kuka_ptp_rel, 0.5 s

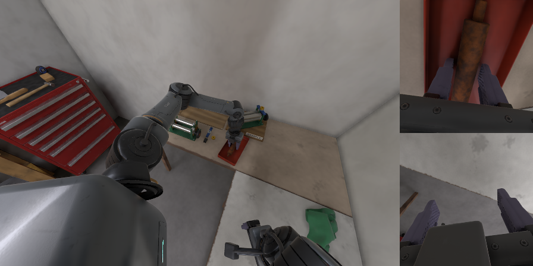R joints 135 0 -119 122 -43 25 -149, 320 24 243, 0 0 -100, 0 -100 0, 94. L joints 53 72 -73 82 -61 -2 -35, 459 504 16, 14 -13 -98, 73 -65 19, 40. Torso joints 644. Base. Head 82 52. Camera 171 74 754, 9 61 -79, 99 -14 0

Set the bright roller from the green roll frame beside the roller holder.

L: PTP_REL {A1 1.77, A2 2.78, A3 1.92, A4 3.43, A5 -3.53, A6 0.59, A7 3.28}
